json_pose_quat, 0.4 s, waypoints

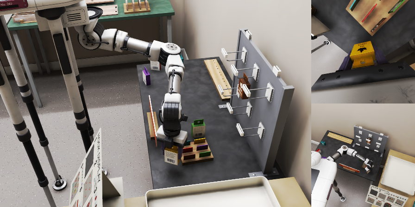R 459 -499 803, -1 -1 -100, 79 -62 0, 56. Base. Camera 211 -1351 1769, 17 76 -62, 97 -26 -5
{"arm": {"position": [0.459, -0.499, 0.803], "rotation": [0.003, 0.899, 0.437, -0.008], "gripper": 0.056}, "base": [0.000, 0.000, 0.000]}

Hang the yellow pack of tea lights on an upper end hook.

{"arm": {"position": [0.461, -0.522, 0.805], "rotation": [0.006, 0.823, 0.567, -0.009], "gripper": 0.052}}
